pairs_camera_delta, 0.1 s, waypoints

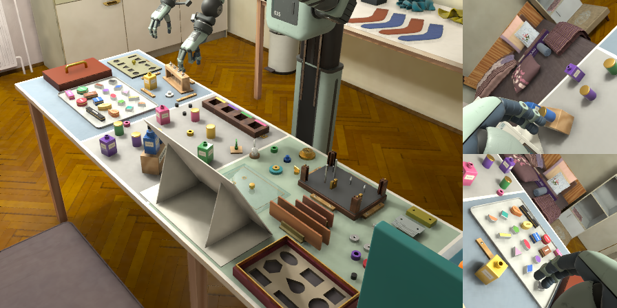R -292 -507 2082, 0 83 55, -71 39 -59, 63, tips 13 1 105, 20 76 106, 5 77 105, -9 34 55. L -138 -300 1675, 0 83 56, 67 -41 62, 63, tips 13 -1 105, 20 -76 106, 5 -77 105, -8 -34 55. Base. Camera 942, 0 -83 -56

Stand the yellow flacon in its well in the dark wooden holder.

R: position x=-20 y=+50 z=-3 rotation rx=-0.1 ry=-0.2 rz=+0.1 grip=-16 thumb thumb_x=+0 thumb_y=+8 thumb_z=+0 index index_x=+0 index_y=-4 index_z=+0 middle middle_x=+0 middle_y=-4 middle_z=+0 ring ring_x=+0 ring_y=+0 ring_z=+0 | L: position x=+10 y=+47 z=-17 rotation rx=-0.1 ry=-2.5 rz=-1.8 grip=-15 thumb thumb_x=+0 thumb_y=-8 thumb_z=+0 index index_x=+0 index_y=+4 index_z=+0 middle middle_x=+0 middle_y=+4 middle_z=+0 ring ring_x=+0 ring_y=+0 ring_z=-1 | base forward=+0 left=-1 turn_left=+0.0
